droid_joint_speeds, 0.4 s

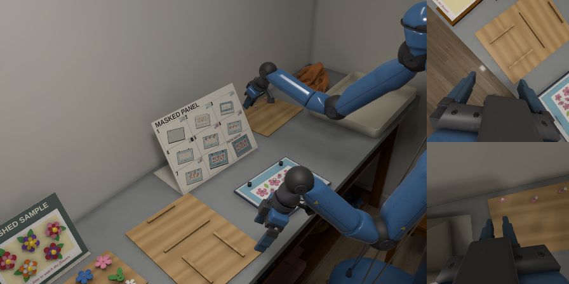R joints 32 34 74 -2 -81 4, 628 -565 111, 37 -27 -89, -59 -81 0, 22. L joints 7 15 121 2 -111 -3, 547 263 182, 42 2 -91, 5 -100 0, 94. Torso joints 658. Base. Camera 536 1093 1107, 13 -80 -59, -99 -12 -4

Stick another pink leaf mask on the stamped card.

[0.10, 0.58, -1.05, 0.06, 0.47, -0.15, 0.76, 0.00, 0.00, 0.00, 0.00, 0.00, 0.00, 0.00, 0.000, 0.000, 0.000, 0.000]
